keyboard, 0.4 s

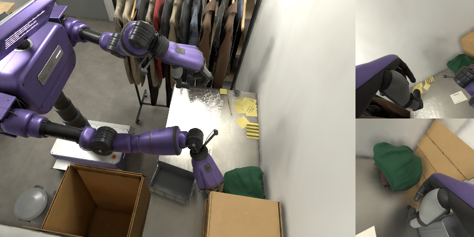R 166 1255 357, -1 100 0, 48 0 -88, 15, tips 29 52 195, 30 112 198, 11 76 130, -17 70 116, -38 68 104. L 67 812 681, 20 98 -1, -98 21 1, 15, tips 29 -53 196, 30 -111 198, 11 -76 130, -17 -70 116, -37 -68 104. Camera 1287, -1 85 53, 100 1 0

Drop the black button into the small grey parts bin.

R> f3 w1
